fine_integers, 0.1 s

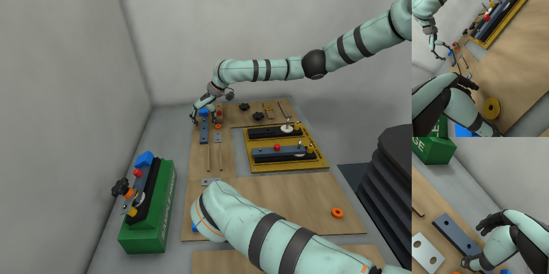R 597 -391 49, -1 1 -100, 100 3 -1, 50, tips 13 8 104, 20 71 106, 5 71 105. L 540 0 23, 5 0 -100, 0 100 0, 60, tips 13 10 103, 13 -89 104, 5 -37 62. Base. Camera 528 300 501, 8 -79 -60, -99 -2 -11
59715,-39084,4876,-21756,-22495,52,5034,1300,806,10447,2037,7123,10554,509,7076,10549,53998,-44,2310,28,30940,-44,6046,1257,1049,10324,1268,-8856,10386,540,-3657,6246,0,0,0

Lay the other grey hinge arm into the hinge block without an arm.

60573,-39194,4199,-22168,-22288,37,5037,1311,852,10446,2036,7141,10554,507,7093,10552,53931,-67,2345,31,30935,-44,6037,1266,1100,10338,1261,-8862,10382,555,-3646,6241,-7,-4,2
